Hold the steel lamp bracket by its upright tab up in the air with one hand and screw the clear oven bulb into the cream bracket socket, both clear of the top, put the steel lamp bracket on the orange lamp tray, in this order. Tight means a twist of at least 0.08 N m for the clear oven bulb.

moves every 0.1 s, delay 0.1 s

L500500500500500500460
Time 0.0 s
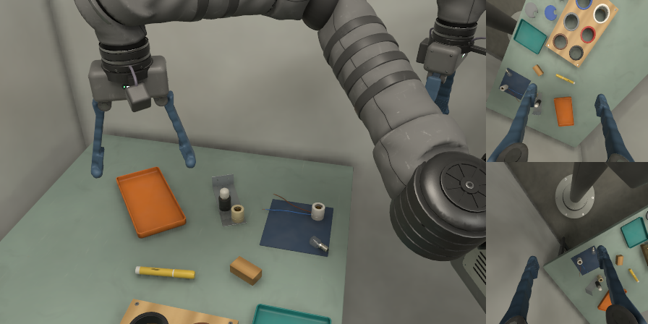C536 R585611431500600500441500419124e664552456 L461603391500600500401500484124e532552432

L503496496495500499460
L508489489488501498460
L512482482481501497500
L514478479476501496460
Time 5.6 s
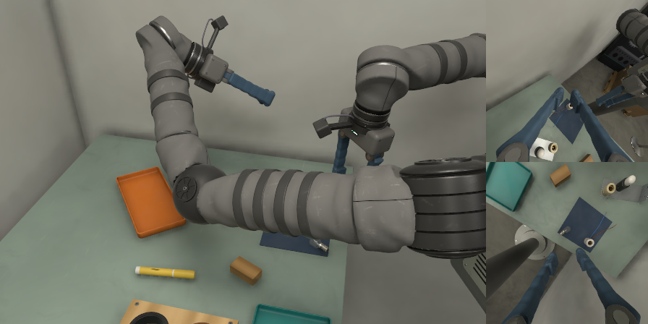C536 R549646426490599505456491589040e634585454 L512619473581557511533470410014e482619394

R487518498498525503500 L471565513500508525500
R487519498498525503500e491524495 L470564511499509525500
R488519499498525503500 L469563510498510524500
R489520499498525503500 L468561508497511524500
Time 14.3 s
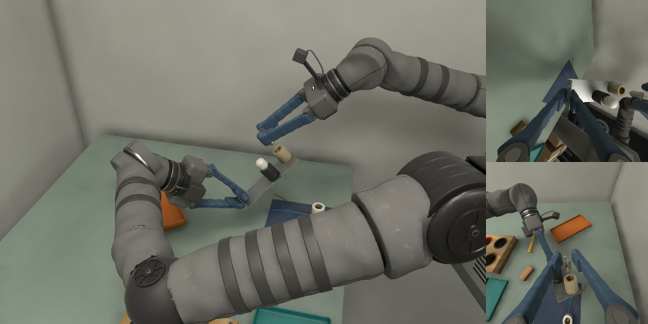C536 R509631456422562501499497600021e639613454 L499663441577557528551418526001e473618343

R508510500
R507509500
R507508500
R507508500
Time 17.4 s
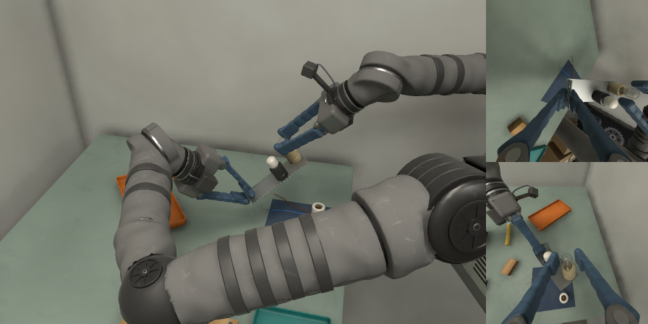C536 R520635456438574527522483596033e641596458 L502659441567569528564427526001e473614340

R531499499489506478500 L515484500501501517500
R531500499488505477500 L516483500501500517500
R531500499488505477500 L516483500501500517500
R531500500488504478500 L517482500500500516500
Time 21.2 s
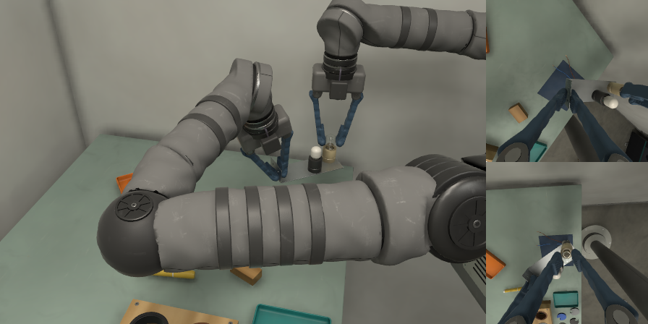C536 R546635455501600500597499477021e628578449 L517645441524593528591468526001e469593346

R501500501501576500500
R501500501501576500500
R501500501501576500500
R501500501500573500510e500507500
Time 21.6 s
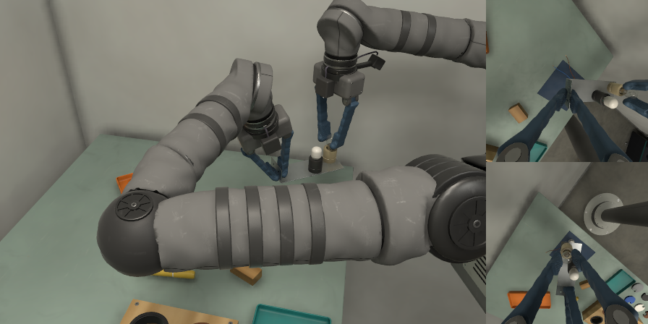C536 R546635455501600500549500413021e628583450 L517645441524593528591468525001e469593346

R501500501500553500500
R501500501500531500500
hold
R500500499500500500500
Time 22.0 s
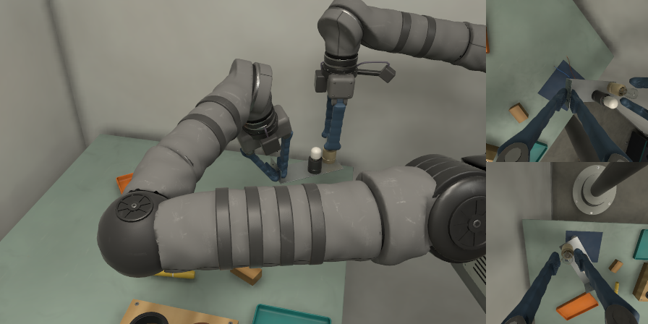C536 R546635456501600500495500400031e628585450 L517645441524593528591468526001e469593346

R500500499500478500500
R500500499500455500500
R500499500500437500500
R500500500499429500500
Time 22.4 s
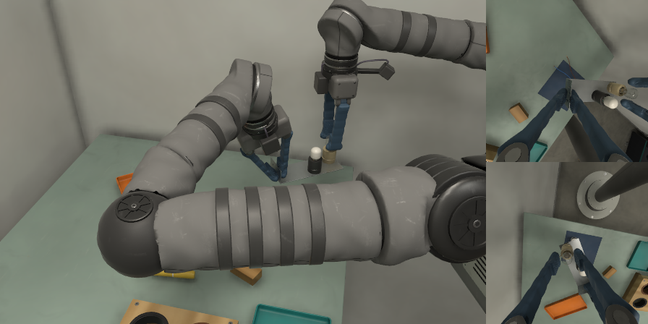C536 R546635455501600500521500402031e628584450 L517645441524593528591468526001e469593346

R500499500499426500500
R500500500499425499500
R500500500500425500500e501489499
R500500500500425500500e501491499
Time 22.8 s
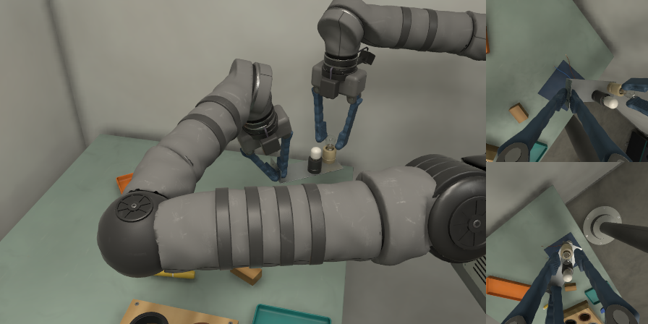C536 R546635456501600500585499447031e628579450 L517645441524593528591468526001e469593346

R500500500499425500500e502492499
R500500500499425500500e501491499
R500500500499425500500e501490498
R500499500500425500500e501490498
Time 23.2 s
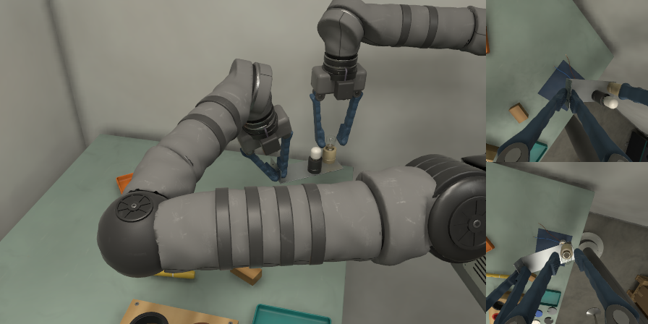C536 R546635456501600500596499526031e629576449 L517645441524593528591468526001e469593346

R500500500500425500500
R500500500500425500500
R500500500499425500500
R500500500499425500500
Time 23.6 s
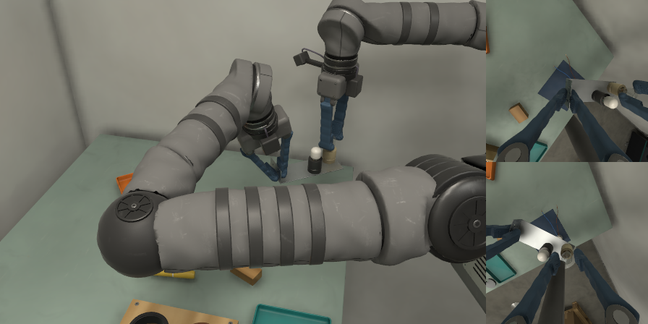C536 R546635455501600501546499589031e629573449 L517645441524593528591468526001e469593346

R500499500499425500500
R500499500499425500500
R500500500500425500500e500495498
R500500500500425500500e500496499
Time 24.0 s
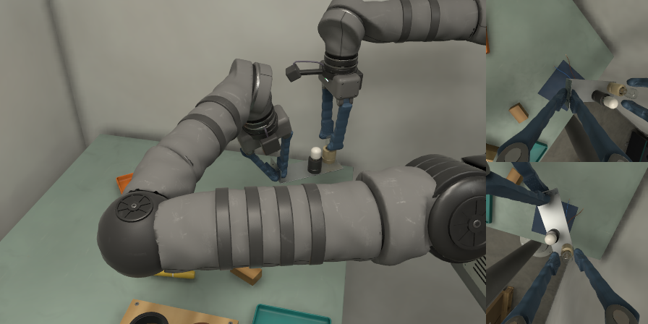C536 R546635455501600500467500594031e629570448 L517645441524593528591468526001e469593346

R500500500499425500500e500496499
R500500500499425499500e499495498
R500500501499426499500
R500500500500425500500
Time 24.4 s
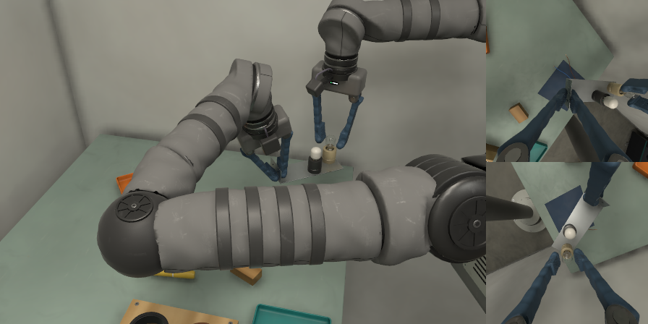C536 R546635456501600500408501540031e629568447 L517645441524593528591468526001e469593346

R500500500500425500500
R501500500500429500500
R500500500500448499500
R500500500499470499500
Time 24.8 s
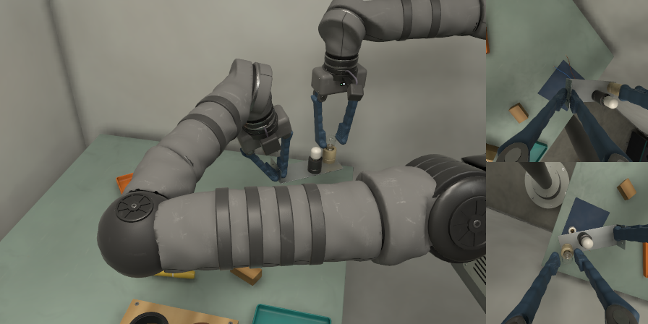C536 R546635456500600501405501470031e629566447 L517645441524593528591468526001e469593346

hold
R500500500500496500486
hold
hold
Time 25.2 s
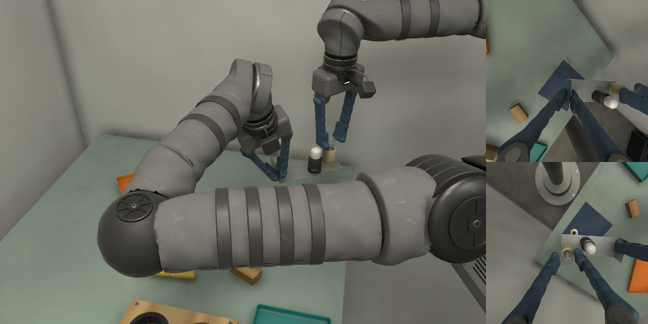C536 R546635456501600500416501446031e628566446 L517645441524593528591468526001e469593346

hold
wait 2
R500500500500504500500
R500500500500523500500
R500500500500545500500
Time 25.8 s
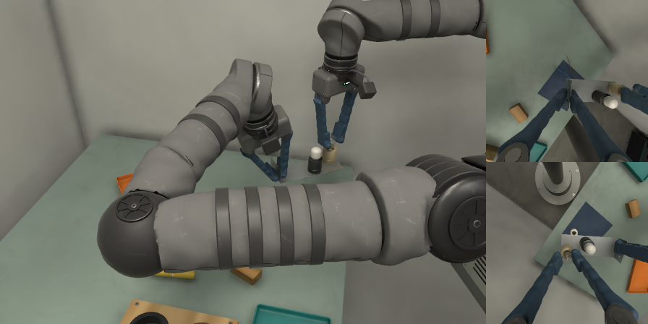C536 R546635455501600500415501447021e628566446 L517645441524593528591468526001e469593346

R500500500500563500500e501506503
R500500500501571501500e502507504
R501500500501574501500e502508504
R501500500501575501500
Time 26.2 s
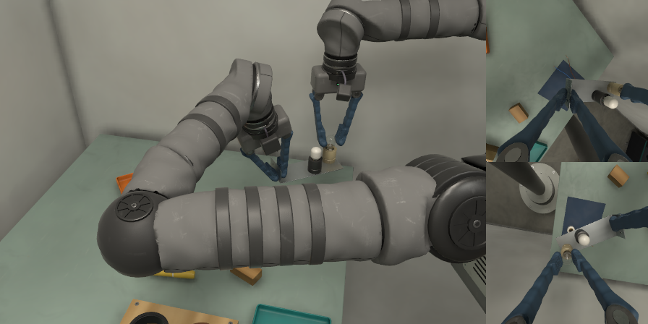C536 R546635455501600500400501500021e628567447 L517645441524593528591468526001e469593346

R500500500500575501500
R500500501500575501500
R500500501500575500500
R500500501501575500500
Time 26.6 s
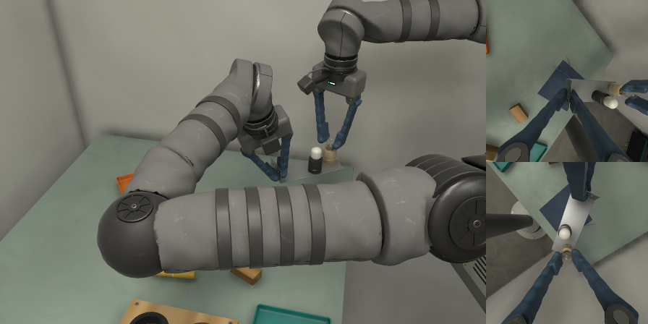C536 R546635455501600500425500566021e629569448 L517645441524593528591468525001e469594346

R501500500501575500500e500508503
R501500500501575500500
R501500500501575500500
R500500500501575500500
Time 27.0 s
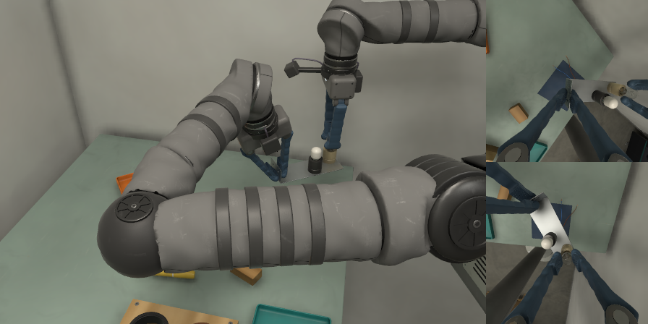C536 R546635455501600500507500600021e629571448 L517645441524593528591468525001e469594346

R500500500501575500500
R500500500501575500500
R501500500501575500500e500512503
R501500500501575500500
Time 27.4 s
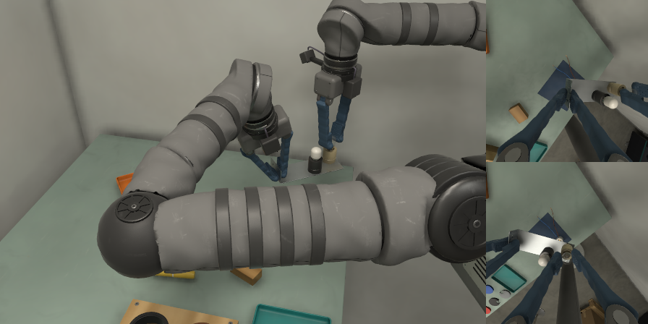C536 R546635456501600500578499563021e629573449 L517645441524593528591468525001e469594346

R500500500500576500500
R500501500500576500500
R500500500500575501500
R500500500501575500500
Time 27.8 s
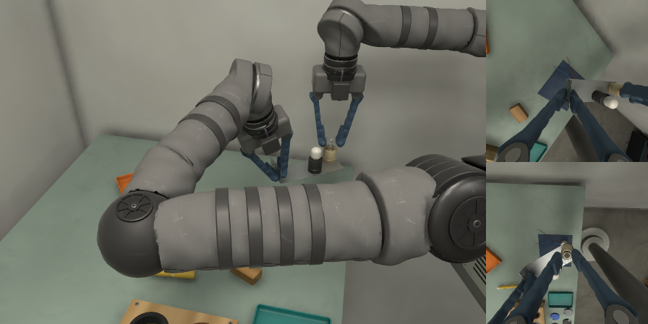C536 R546635456501600500600499495021e628577449 L517645441524593528591468525001e469593346

R500500500501575500500
R500500500501575500500e498515501
R500501500501575501500
R500501500500571501500
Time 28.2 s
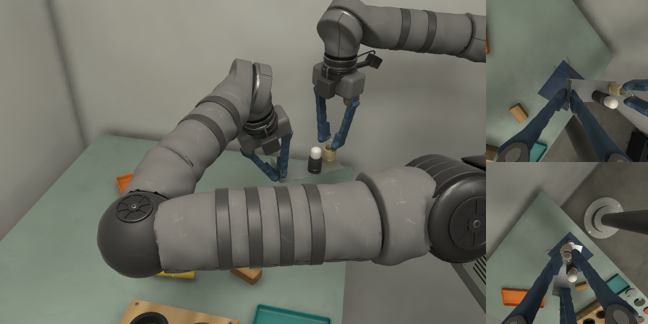C536 R546635456501600500556500417021e628580450 L517645441524593528591468525001e469594346

R500500500500552500500
R500500500500530500500
hold
hold
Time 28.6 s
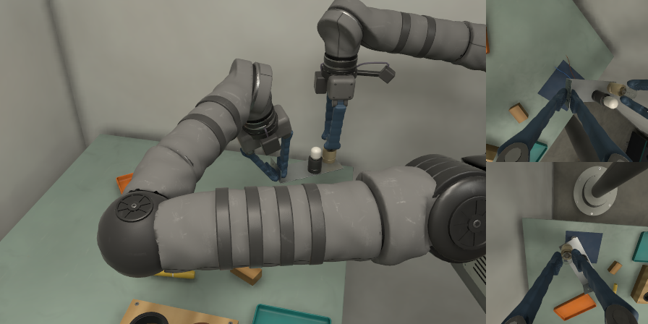C536 R546635456501600500497500400021e628584450 L517645441524593528591468526001e469593346

hold
hold
R500500500500500500510
hold
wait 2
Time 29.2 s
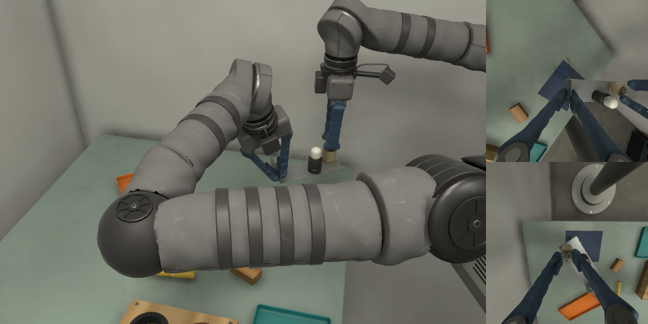C536 R546635456501600500493500400021e628585450 L517645441524593528591468526001e469593346

hold
hold
R500500500500488500500
R500500500500466500500
R500500500500445500500
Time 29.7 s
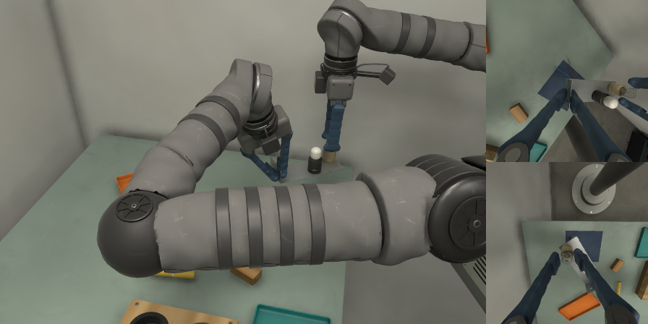C536 R546635456501600500495500400031e628585450 L517645441524593528591468526001e469593346

R500500500499432500500
R500499500499427500500
R500500500499426500500
R500499500500425500500e501489499
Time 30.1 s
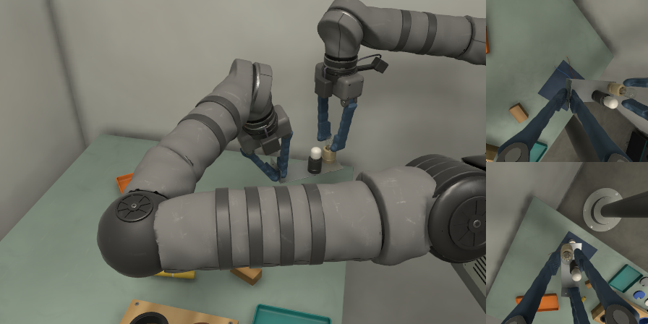C536 R546635456501600500548500412031e628581450 L517645441524593528591468526001e469593346

R500500500500425500500e501491499
R500500500500425500500e501491499
R501500500499425500500e501490499
R501500500499425500500e501490498
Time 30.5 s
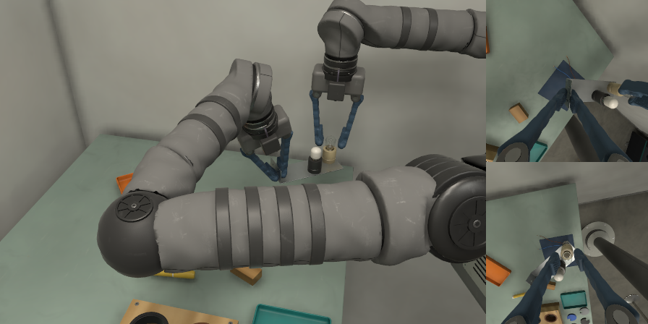C536 R546635455501600500599499485031e629577450 L517645441524593528591468526001e469593346

R500499500499425500500e500490498
R500500500500425500500e500490498
R500500500500425500500e500491498
R500500500500425500500e500491498
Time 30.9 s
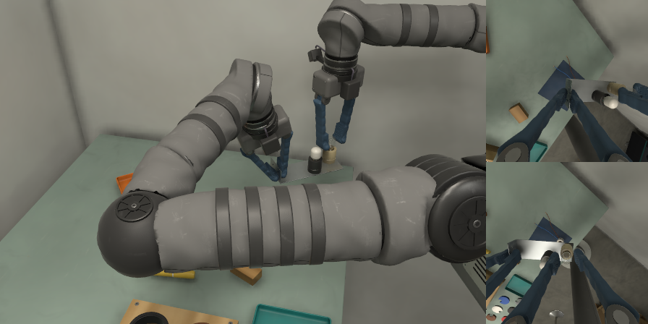C536 R546635456501600500584499554031e629574449 L517645441524593528591468526001e469593346

R500500500499425500500e500492498
R500500500499425500500e500492498
R500500500499425500500e500493498
R500499500499425500500e500493498
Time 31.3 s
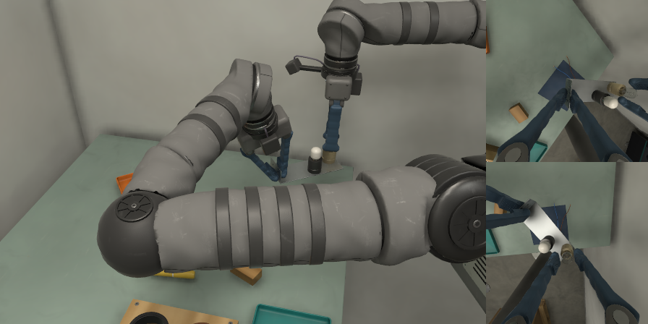C536 R546635456501600500507500600031e629571448 L517645441524593528591468526001e469593346

R500500500500425500500e500494498
R500500500500425500500
R500500500500425500500
R500500500499425500500
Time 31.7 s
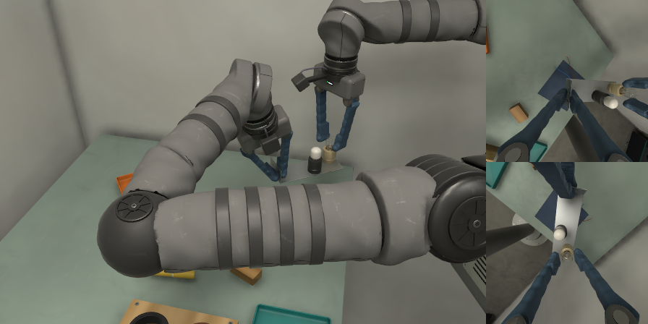C536 R546635455501600500432500573031e629569448 L517645441524593528591468526001e469593346

R500500500499426499500
R500500500499425499500
R500500500500425500500
R500500500500437500500
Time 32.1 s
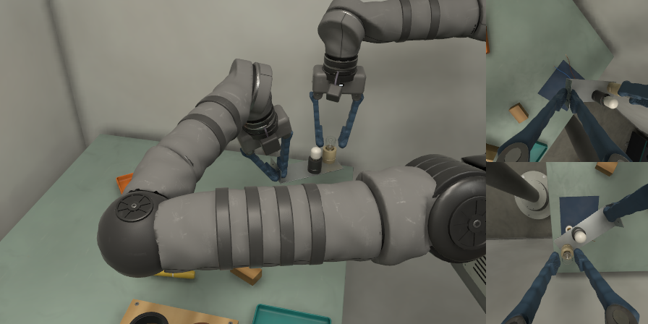C536 R546635455501600500401501510031e629567447 L517645441524593528591468526001e469593346

R500500500500459500500
hold
hold
R500500500500498500486
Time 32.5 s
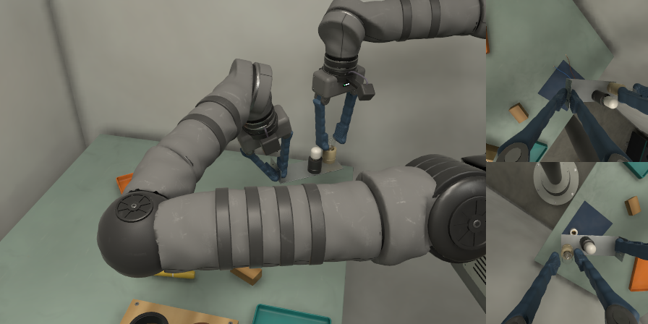C536 R546635456501600501414501449031e629566446 L517645441524593528591468526001e469593346

hold
hold
hold
hold
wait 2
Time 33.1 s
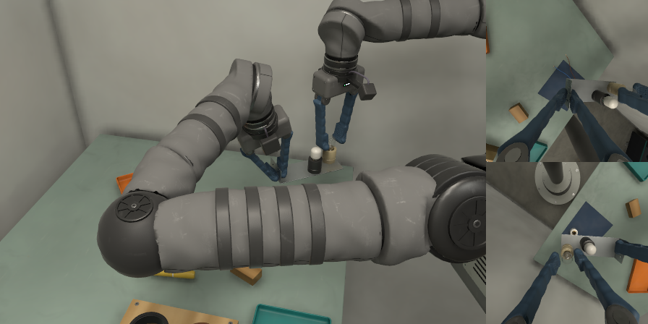C536 R546635456501600501416501446031e629566446 L517645441524593528591468526001e469593346

hold
hold
hold
R500500500500513500500
R500500500500535500500e500505502
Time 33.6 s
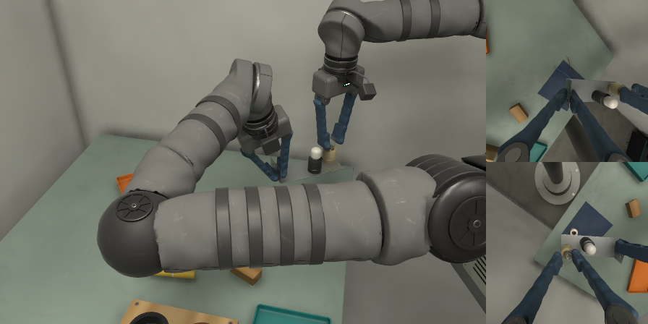C536 R546635456501600501416501446021e629566446 L517645441524593528591468526001e469593346

R500500500500555500500e500507502
R500500500500568500500
R501500500500572500500
R501500500501574500500
